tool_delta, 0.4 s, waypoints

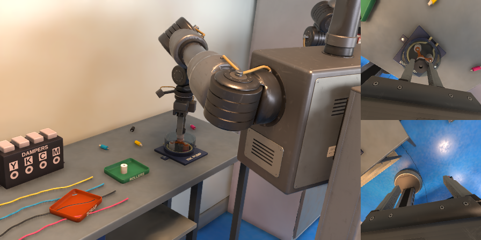R 480 452 1415, 0 100 0, 87 0 50, 110. L 49 608 1398, 0 100 0, 21 0 98, 32. Base. Camera 700, 3 38 93, 100 -8 0

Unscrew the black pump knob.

L500499501500500470494
